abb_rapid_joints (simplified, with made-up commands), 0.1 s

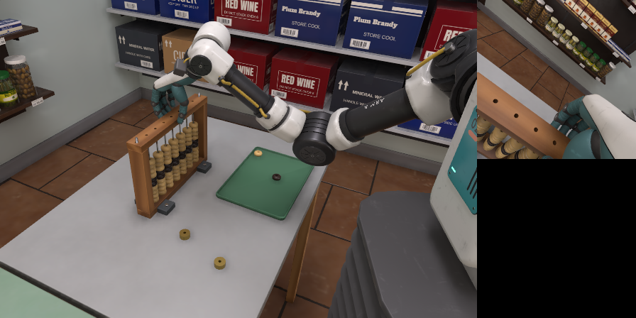R joints 35 27 96 16 -94 18, 556 -414 215, 0 1 -100, 95 -32 0, 35, tips 15 22 124, 22 72 125, 4 72 125, -13 71 121, -28 69 110. Torso joints 370. Base. Camera 340 381 650, 4 -82 -57, -100 -8 4
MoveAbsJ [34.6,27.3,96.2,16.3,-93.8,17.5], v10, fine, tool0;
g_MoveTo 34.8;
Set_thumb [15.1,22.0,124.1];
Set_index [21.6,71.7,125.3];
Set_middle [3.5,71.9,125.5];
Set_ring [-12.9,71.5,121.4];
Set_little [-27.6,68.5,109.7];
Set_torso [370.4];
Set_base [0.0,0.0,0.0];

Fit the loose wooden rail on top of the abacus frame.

g_MoveTo 38.7;
Set_thumb [15.1,19.0,124.2];
Set_index [21.5,74.7,125.3];
Set_middle [3.5,74.9,125.5];
Set_ring [-12.9,74.5,121.4];
Set_little [-27.6,71.5,109.7];
